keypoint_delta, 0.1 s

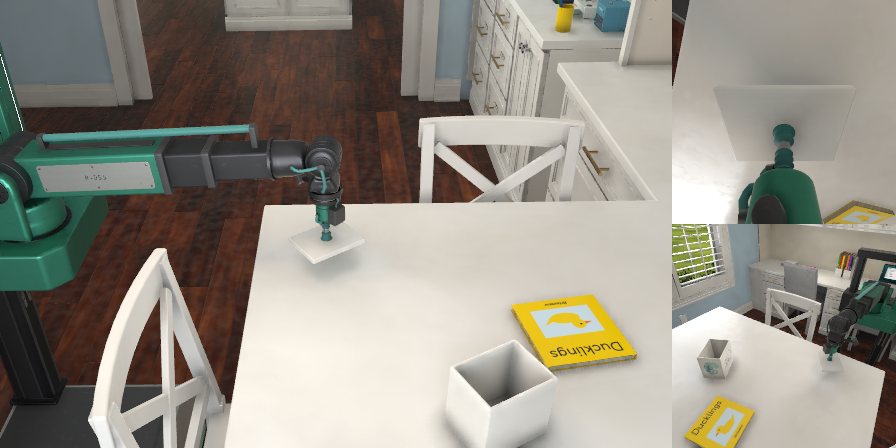R -35 840 1193, 0 100 0, 67 0 74, 0. Camera 911, -1 56 83, 100 2 0

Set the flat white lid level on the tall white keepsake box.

R522488465499500500500500500
